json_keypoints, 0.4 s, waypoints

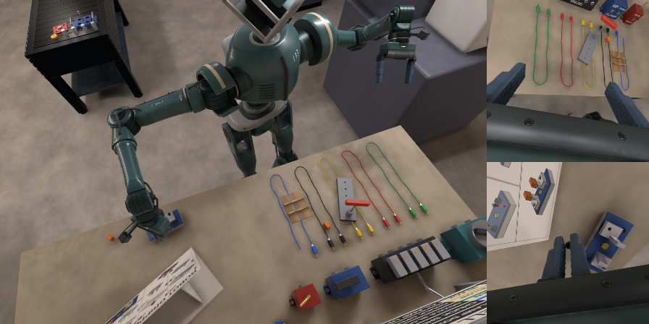R 291 -631 157, 14 -17 -98, -83 -56 -3, 9. L 343 339 321, 58 -45 -68, -42 -88 23, 110. Base. Camera 667 -466 1025, -45 22 -87, 56 83 -7
{"right": {"points": [273.9, -611.4, 273.7, 303.2, -623.4, 157.1, 279.3, -639.4, 156.3]}, "left": {"points": [273.5, 393.4, 402.5, 315.8, 282.0, 336.1, 370.5, 396.2, 306.5]}, "base": [0.0, 0.0, 0.000]}

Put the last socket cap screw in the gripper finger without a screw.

{"right": {"points": [213.2, -631.8, 216.1, 237.0, -655.0, 100.3, 218.7, -664.0, 100.2]}, "left": {"points": [273.5, 393.4, 402.5, 315.8, 282.0, 336.0, 370.4, 396.2, 306.5]}, "base": [-0.2, -0.1, 0.000]}
